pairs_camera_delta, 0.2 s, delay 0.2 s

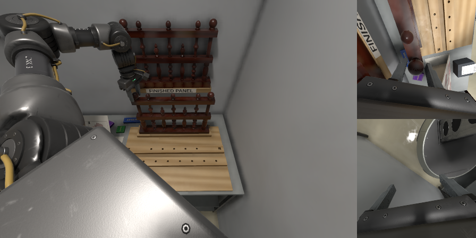R 206 863 565, -1 63 78, -77 -50 40, 110. L -223 -117 746, 0 64 77, -47 68 -57, 45. Base. Head 39 50. Camera 1610, 0 -64 -77

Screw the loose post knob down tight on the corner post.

R: position x=+0 y=+0 z=+0 | L: position x=+0 y=+0 z=+1 rotation rx=+0.1 ry=-34.2 rz=-40.7 | head pan=-0.1 tilt=+0.0
